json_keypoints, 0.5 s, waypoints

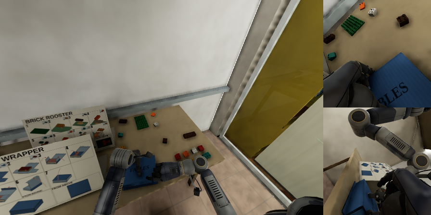R 341 13 828, 27 70 -66, -39 70 59, 34, tips 15 18 125, 15 90 125, 6 44 75, -10 40 66, -21 39 60. L 412 105 801, -20 -8 -98, -98 -2 20, 66, tips 27 6 125, 15 -105 124, 6 -44 75, -10 -40 66, -21 -39 60. Base. Camera 116 -6 1443, 79 -6 -61, -7 -100 0
{"right": {"points": [308.8, -71.9, 906.8, 351.8, -6.2, 812.1, 330.6, 31.5, 844.0], "thumb": [15.3, 18.1, 124.7], "index": [14.6, 90.2, 125.5], "middle": [6.5, 43.6, 74.9], "ring": [-10.2, 39.9, 66.4], "little": [-20.9, 39.4, 59.8]}, "left": {"points": [435.9, 114.3, 918.1, 369.8, 103.9, 809.7, 453.7, 105.3, 792.3], "thumb": [27.2, 6.3, 124.8], "index": [15.4, -105.2, 123.9], "middle": [6.1, -43.6, 74.8], "ring": [-10.5, -40.3, 66.2], "little": [-21.2, -38.5, 59.8]}, "base": [0.0, 0.0, 0.000]}

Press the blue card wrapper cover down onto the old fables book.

{"right": {"points": [312.8, -73.4, 924.6, 347.7, -37.2, 810.4, 341.2, 20.2, 847.1], "thumb": [15.2, 3.0, 124.8], "index": [14.5, 90.4, 125.7], "ring": [-10.2, 39.8, 66.3], "little": [-21.2, 39.5, 60.0]}, "left": {"points": [432.0, 112.1, 912.1, 377.1, 102.0, 800.3, 445.9, 104.3, 788.1], "thumb": [28.7, -7.6, 127.1], "index": [15.5, -105.5, 124.0], "middle": [6.1, -43.7, 74.9], "ring": [-10.6, -40.4, 66.3], "little": [-20.9, -38.4, 59.7]}, "base": [0.0, -0.2, 0.000]}
